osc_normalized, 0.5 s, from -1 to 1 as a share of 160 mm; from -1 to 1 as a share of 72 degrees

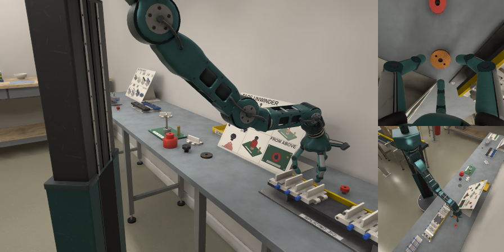R 596 260 57, 0 0 -100, -81 -59 0, 71, tips 0 -44 153, 38 22 153, -38 22 152. Base. Camera 207 -669 517, -6 95 -30, 100 6 0

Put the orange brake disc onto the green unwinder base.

[-0.010, 0.003, -0.070, 0.000, 0.000, 0.000, 0.15, 0.000, 0.031, -0.010, -0.035, -0.024, -0.006, 0.036, -0.025, -0.006, 0.000, 0.000, 0.000]
